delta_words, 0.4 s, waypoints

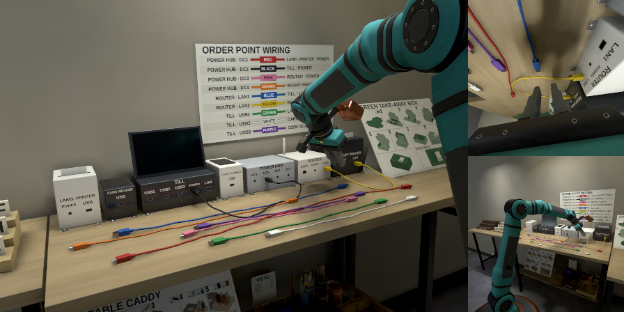R 316 245 1096, 46 82 34, -59 0 81, 21. Camera 330, -1 19 98, 100 5 0

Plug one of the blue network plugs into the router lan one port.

R left 2 down 17 near 14 cw 9
